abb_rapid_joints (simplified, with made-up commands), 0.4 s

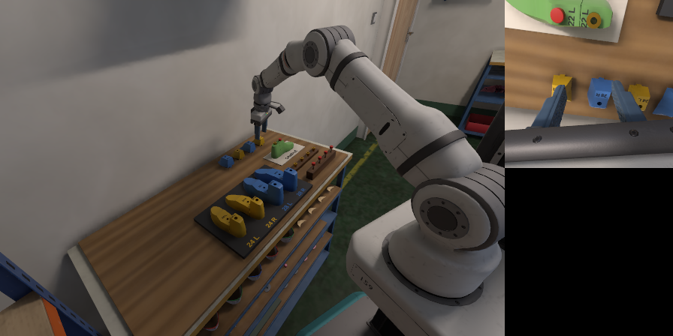R joints 93 58 62 2 52 -37, 26 -732 116, 2 -15 -99, 84 53 -6, 55. Torso joints 574. Base. Camera 462 78 589, -34 -74 -58, -88 47 -8
MoveAbsJ [93.1,57.9,61.5,2.0,52.1,-36.8], v10, fine, tool0;
g_MoveTo 55.3;
Set_torso [574.4];
Set_base [0.0,0.0,0.0];

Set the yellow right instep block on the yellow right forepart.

MoveAbsJ [94.1,71.8,36.8,-0.6,60.7,-21.6], v300, fine, tool0;
Set_base [-0.1,0.0,0.0];
